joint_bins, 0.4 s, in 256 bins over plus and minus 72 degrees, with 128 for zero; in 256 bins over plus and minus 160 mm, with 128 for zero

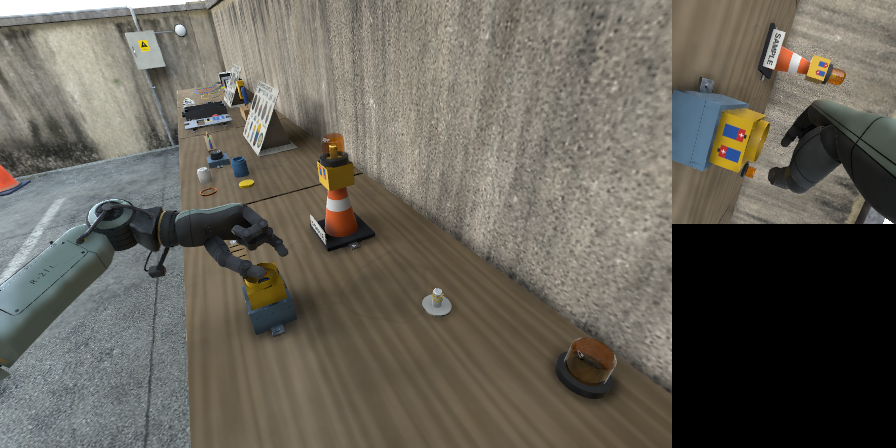R joints -55 -5 107 -68 -66 -5, 510 225 147, 67 -64 -36, 71 71 5, 26, tips 20 24 149, 20 86 150, 9 53 82, -13 50 73. Torso joints 763. Base. Camera 559 -261 503, 14 84 -53, 97 -22 -9

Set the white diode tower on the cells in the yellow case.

151 139 123 149 143 110 57 128 129 128 128 128 128 127 128 132 128 127 131 128 128 128 128
